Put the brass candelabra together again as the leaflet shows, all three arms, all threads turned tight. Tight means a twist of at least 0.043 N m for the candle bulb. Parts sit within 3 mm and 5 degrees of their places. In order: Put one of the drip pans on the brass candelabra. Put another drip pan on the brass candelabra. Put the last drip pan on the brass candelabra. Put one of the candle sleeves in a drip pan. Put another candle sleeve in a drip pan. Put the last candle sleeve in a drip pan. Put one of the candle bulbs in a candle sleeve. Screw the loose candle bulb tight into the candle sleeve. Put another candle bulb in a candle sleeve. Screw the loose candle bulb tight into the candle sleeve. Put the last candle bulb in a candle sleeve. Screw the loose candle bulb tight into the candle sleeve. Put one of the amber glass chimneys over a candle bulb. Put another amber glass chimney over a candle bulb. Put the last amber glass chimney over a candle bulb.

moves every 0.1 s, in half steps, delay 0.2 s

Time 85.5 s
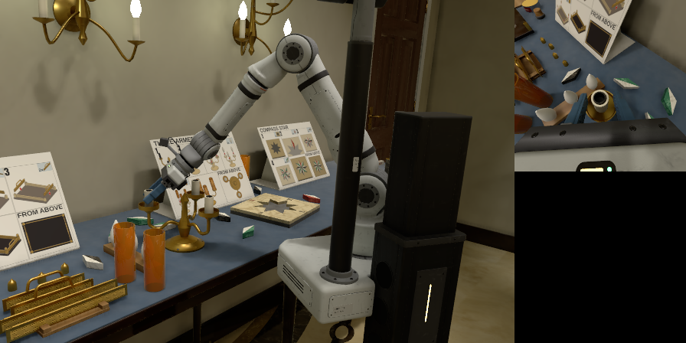C513 R424603568429569483476499597043e527495558

R530452504501492498500
R525448502501482496500
R512456496503468492500
R499468489504456487500
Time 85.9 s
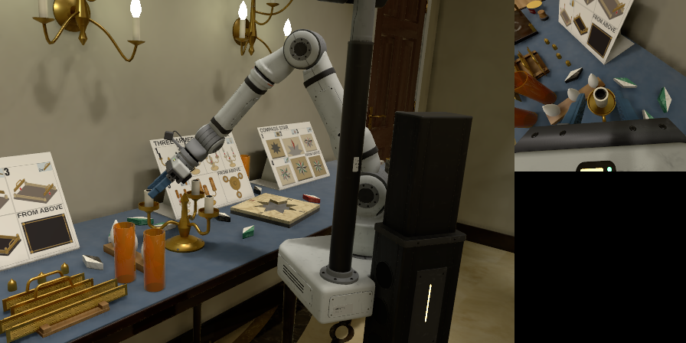C513 R428597568430569482474499597055e532491557

R488480485508442484500
R484486484512434483500
R486492487513430486500
R486496487515428486500
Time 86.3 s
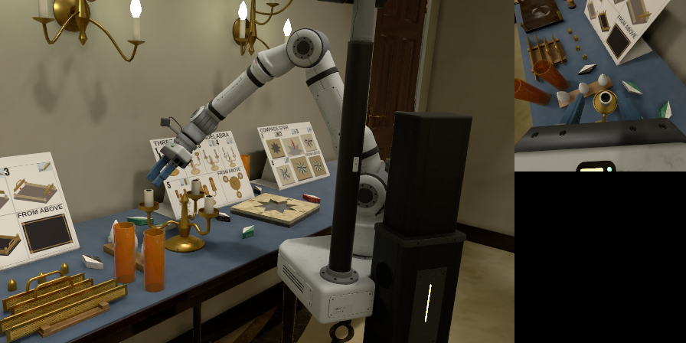C513 R428589566444575464446499584055e532492559

R486502487517428489500
R484502486518428491500
R485502489519428494500
R482502490520430496500
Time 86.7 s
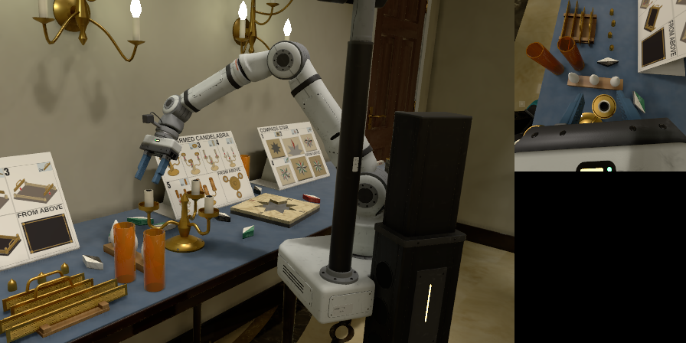C513 R425588564475584452411499545055e520500563

R482502492522430499500
R480500491521430501500
R479500493520430505500
R477502494519428506500
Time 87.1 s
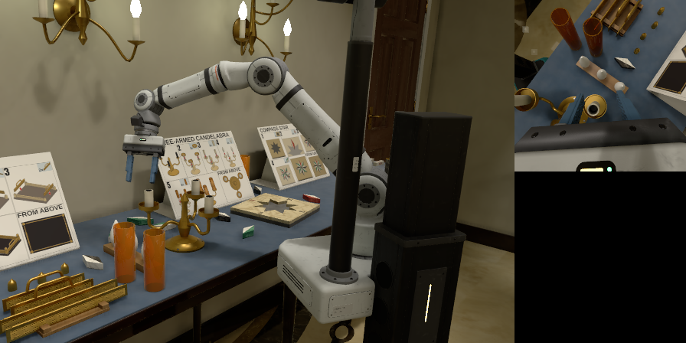C513 R421588562502591459400499494055e507511561

R477504492518428508500
R475510492518430510500
R473518493516430514500
R473530493513430517500
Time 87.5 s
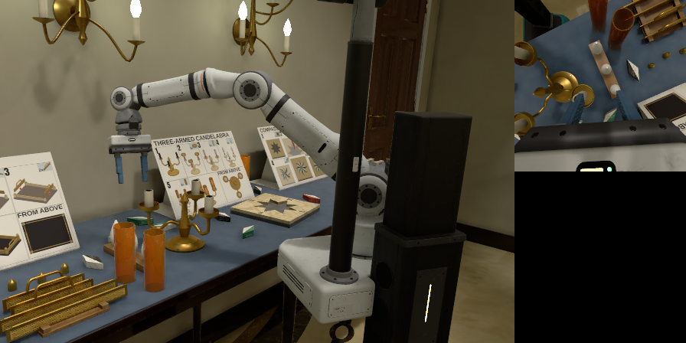C513 R417589560515596477417500445055e499520557

R472548490511428518500
R472564490511430518500
R472574490507438517500
R476572490504448514500
